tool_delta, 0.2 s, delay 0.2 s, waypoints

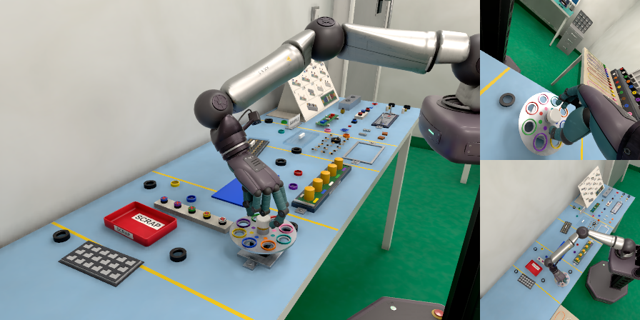R 47 422 672, 0 100 0, 79 0 -61, 45, tips 15 17 124, 24 77 125, 6 77 125, -10 40 65, -22 39 57. Base. Camera 517, 0 41 91, 100 0 0

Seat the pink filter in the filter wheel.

R500500468500500500501t499499500i501500500m500500500r500500500l501500501 B500500500
